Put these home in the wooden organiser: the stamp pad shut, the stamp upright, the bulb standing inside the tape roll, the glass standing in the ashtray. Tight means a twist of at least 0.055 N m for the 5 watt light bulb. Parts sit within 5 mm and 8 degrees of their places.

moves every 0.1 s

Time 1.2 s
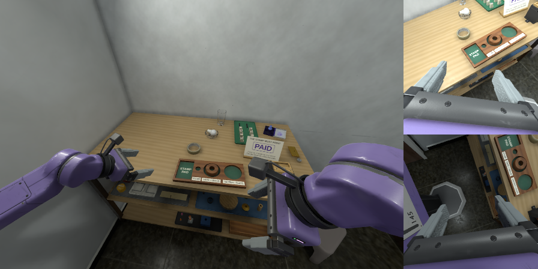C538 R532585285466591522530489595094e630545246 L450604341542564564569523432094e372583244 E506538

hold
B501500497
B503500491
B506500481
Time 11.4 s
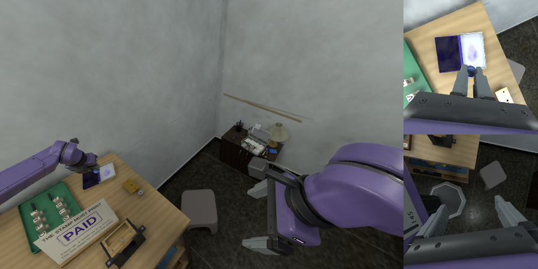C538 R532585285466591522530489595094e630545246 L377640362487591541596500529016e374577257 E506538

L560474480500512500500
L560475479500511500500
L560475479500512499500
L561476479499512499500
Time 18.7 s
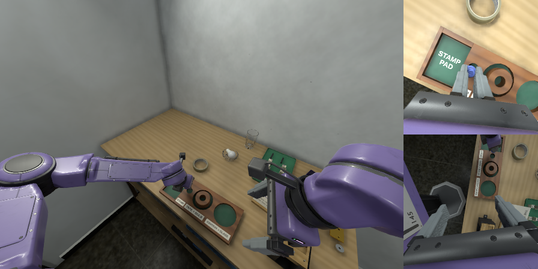C538 R532585285466591522530489595094e630545246 L487649347513591539595500469016e405570300 E506538

L512522502
hold
hold
hold
hold
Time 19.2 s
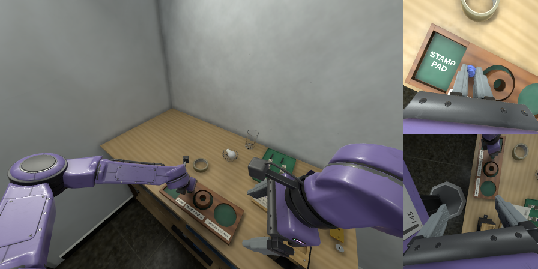C538 R532585285466591522530489595094e630545246 L490655347513591539595500468016e409573303 E506538

L499505500
L498511500
L498516500500500501500
L499516501
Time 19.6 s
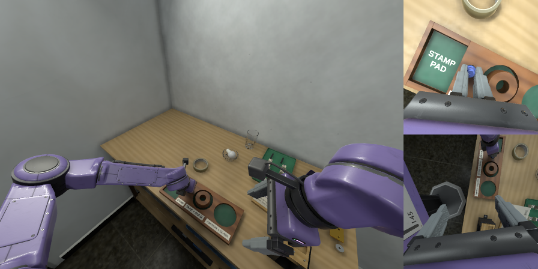C538 R532585285466591522530489595094e630545246 L490658348513591539595500468016e409575303 E506538

L500512500
hold
hold
hold
hold
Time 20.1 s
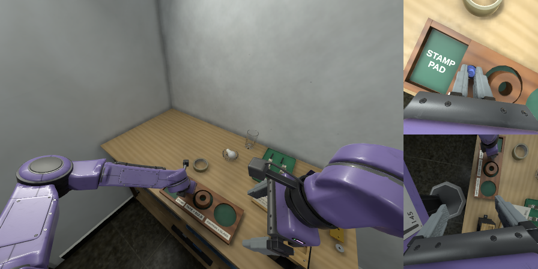C538 R532585285466591522530489595094e630545246 L490660348513591540595501468016e410576303 E506538

L500501500499501500512
hold
hold
hold
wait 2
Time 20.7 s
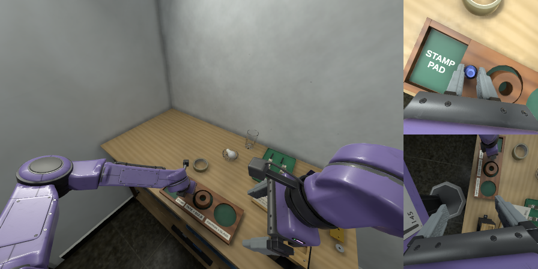C538 R532585285466591522530489595094e630545246 L490661348513591539595500467028e410576303 E506538

L499492496e494499497
L497484493
L495474487
L493469484
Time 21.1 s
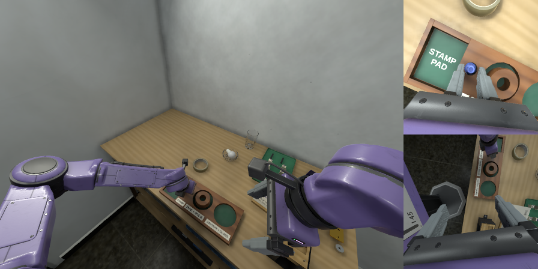C538 R532585285466591522530489595094e630546246 L489657346513591539594500467028e407575302 E506538

L494471483
L494477486
L496486492
hold
